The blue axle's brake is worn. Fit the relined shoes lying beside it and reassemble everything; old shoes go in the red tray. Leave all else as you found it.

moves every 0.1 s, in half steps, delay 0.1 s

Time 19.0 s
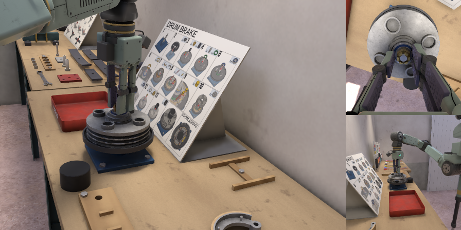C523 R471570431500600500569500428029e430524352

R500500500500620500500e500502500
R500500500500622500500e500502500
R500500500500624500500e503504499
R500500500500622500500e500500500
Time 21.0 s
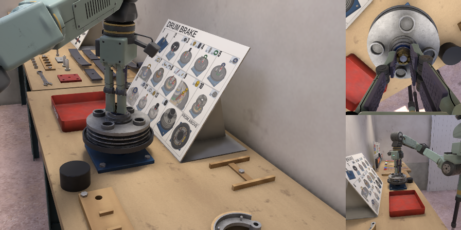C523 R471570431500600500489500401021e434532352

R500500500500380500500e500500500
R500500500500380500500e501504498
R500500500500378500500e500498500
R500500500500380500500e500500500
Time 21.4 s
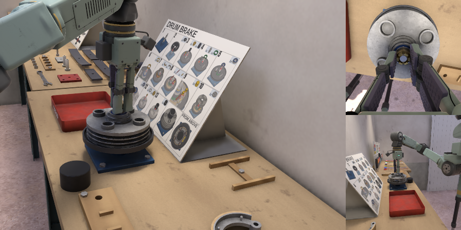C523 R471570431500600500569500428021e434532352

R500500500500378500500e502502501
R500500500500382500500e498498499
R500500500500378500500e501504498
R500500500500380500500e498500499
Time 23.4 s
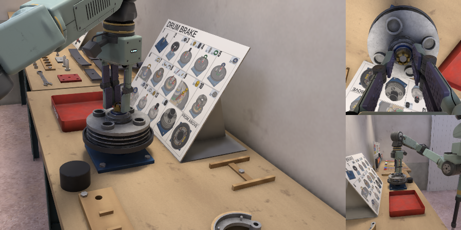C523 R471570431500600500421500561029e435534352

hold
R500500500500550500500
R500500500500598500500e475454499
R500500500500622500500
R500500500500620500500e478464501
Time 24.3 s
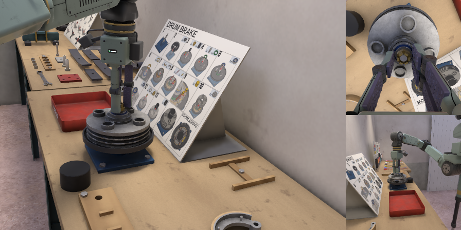C523 R471569431500600500529500596029e429524352

R500500500500622500500e503504499
R500500500500620500500e500498500
R500500500500622500500e497496501
R500500500500622500500e500502500
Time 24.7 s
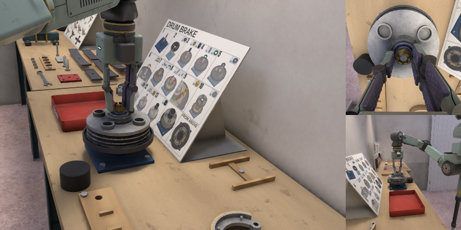C523 R471570431500600500592500539029e430524352

R500500500500622500500e498498499
R500500500500620500500e500498500
R500500500500620500500e503504499
R500500500500622500500e501504498
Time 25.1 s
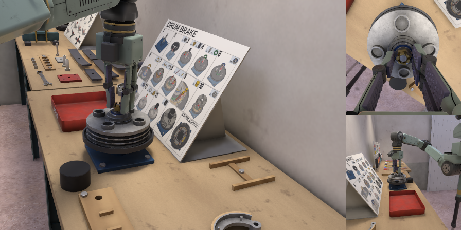C523 R471570431500600500589500454029e429523352

R500500500500624500500e500500500
R500500500500622500500e498500499
R500500500500622500500e497496501
R500500500500622500500e500500500
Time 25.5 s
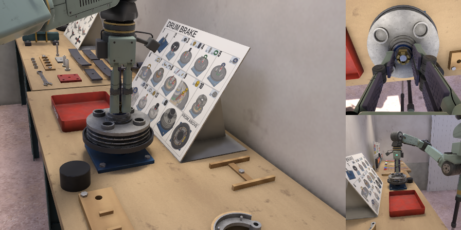C523 R471569431500600500531500405029e429524352

R500500500500622500500e504508498
R500500500500620500500e498498499
R500500500500620500500e497496501
R500500500500616500480e497496501
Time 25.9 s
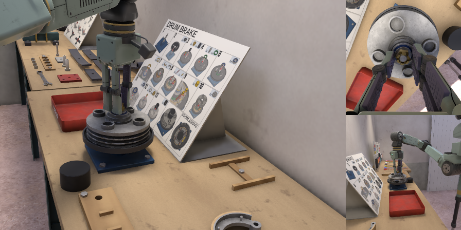C523 R471570431500600500448500415029e429524352

R500500500502574501500
R500500500500530500500e501502498
R500500500500506500500
hold
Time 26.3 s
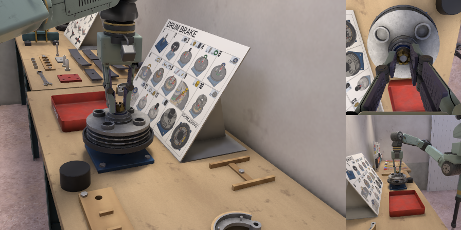C523 R471570431500600501407500464022e429523352

hold
R500500500500492500500
R500500500500450500500
R500500500500406500500
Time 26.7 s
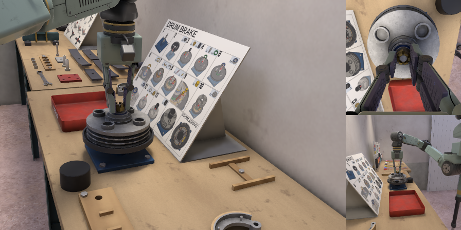C523 R471570431500600500407500463021e429524352

R500500500500386500500
R500500500500380500500e516528501
R500500500500378500500e509516501
R500500500500376500500e503504502
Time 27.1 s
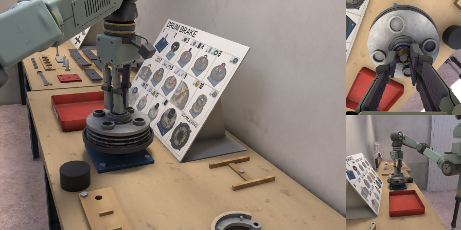C523 R471570431500600500456500410021e434532352

R500500500500380500500e500500500
R500500500500380500500e500500500
R500500500500378500500e498498499
R500500500500378500500e503506499
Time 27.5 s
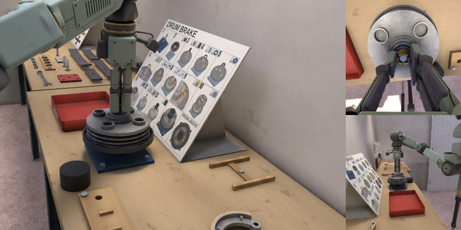C523 R471569431500600500541500409021e434532352

R500500500500378500500e498500496
R500500500500380500500e494490499
R500500500500378500500e500500500
R500500500500378500500e500500500
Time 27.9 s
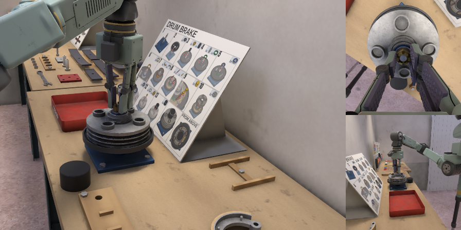C523 R471569431500600500596500472021e434532352

R500500500500378500500e501506498
R500500500500380500500e500500500
R500500500500378500500e498498499
R500500500500378500500e499502497
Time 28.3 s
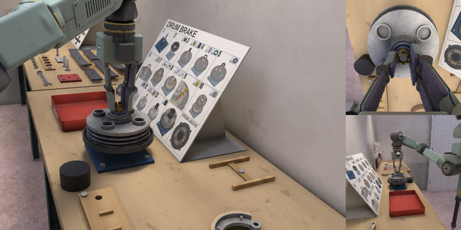C523 R471569431500600499583500556021e434532352

R500500500500378500500e498500499
R500500500502380501500e503506499
R500500500500378500500e498498499
R500500500500380500500e501504498
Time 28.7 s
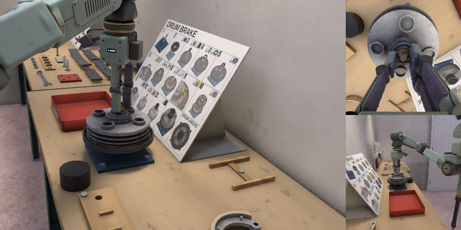C523 R471569431500600500510500599021e434532352

R500500500500380500500e500502500
R500500500500384500500
R500500500500422500500
R500500500500462500510
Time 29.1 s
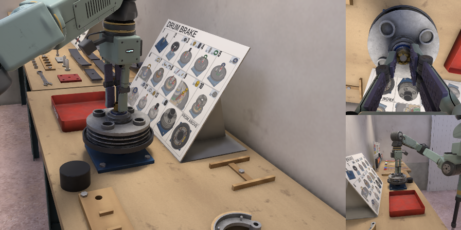C523 R471569431500600500432500574021e435534352

R500500500500490500508
hold
hold
hold
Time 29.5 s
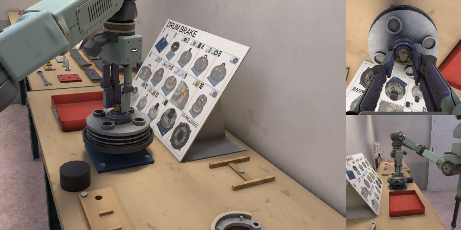C523 R471569431500600500421500561029e436536353

hold
R500500500500548500500e486474496
R500500500500596500500
R498498499500622500500
R500500500500622500500e467444501
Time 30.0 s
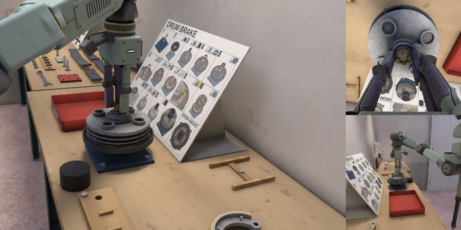C523 R471569431500600500436500577029e434532352

R500500500500622500500e478464501
R500498500500620500500e491486499
R500500500500620500500e498498499
R501500498500620500500e498500499
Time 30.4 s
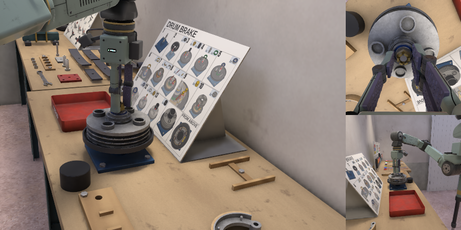C523 R471569431500600500529500596029e430524352

R500500500500622500500e498498499
R500500500500622500500e501502498
R500500500500622500500e504508498
R500500500500624500500e498498499
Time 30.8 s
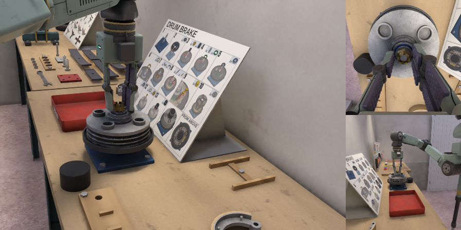C523 R471569431500600499592500540029e429524353

R500500500500624500500e497496501
R500500500500622500500e500502500
R500500500500622500500e501504498
R500500500500622500500e503504499
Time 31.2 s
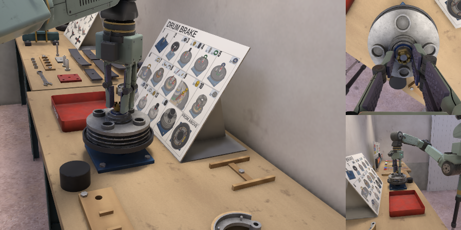C523 R471569431500600500589500455029e429524352

R500500500500622500500e500500500
R500500500500624500500e497496501
R500500500500622500500e500500500
R500500500500620500500e504506500
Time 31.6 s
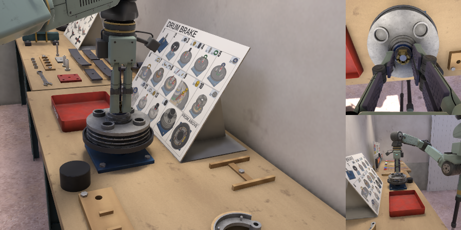C523 R471569431500600500522500402029e429524352

R500500500500622500500e499498502
R500500500500620500500e499498502
R500500500500622500500e500500500
R500500500500616500480e502502501
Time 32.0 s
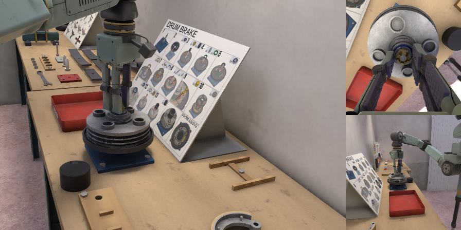C523 R471569431500600500440500420029e429524352

R500500500500572500500
R500500500500528500500
hold
hold
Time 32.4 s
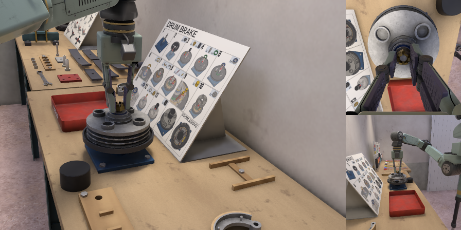C523 R471569431500600500407500463022e429524352

hold
R500500500500492500500
R500500500500452500500
R500500500500408500500
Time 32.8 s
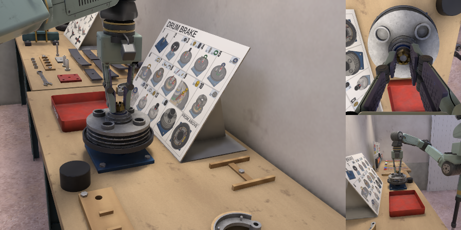C523 R471569431500600500408500461021e429524352

R500500500500384500500e532554501
R500500500500382500500e518530502
R500500500500382500500e509514501
R500500500500378500500e502500501
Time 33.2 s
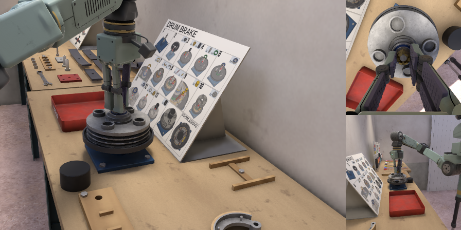C523 R471569431500600500457500410021e434532352

R500500500500376500500e500500500
R498500499500378500500e500502500
R498500499500380500500e500500500
R498500499500380500500e501504498
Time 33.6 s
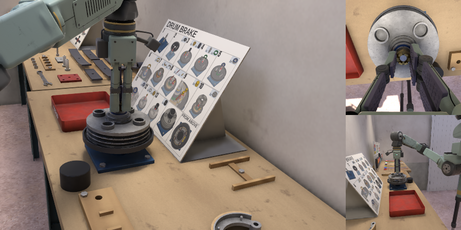C523 R471569431500600500542500409021e434532352

R500500500500380500500e500498500
R500500500500380500500e496492500
R498500499500376500500e498500499
R498500499500380500500e498498499
